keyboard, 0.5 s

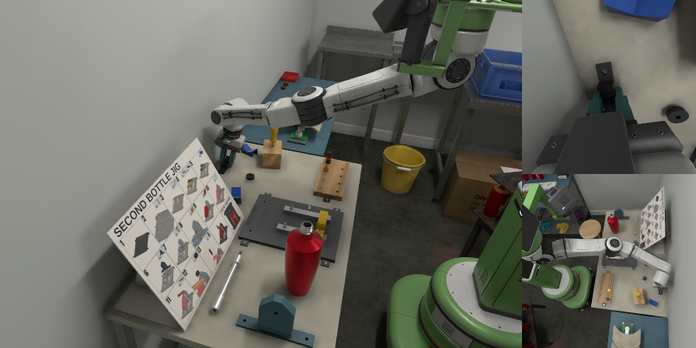R -97 778 1200, -15 99 4, 94 16 -29, 25. Base. Camera 797, 2 57 82, 100 -4 0

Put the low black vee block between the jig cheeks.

> d40 r47 s61 l1 x24
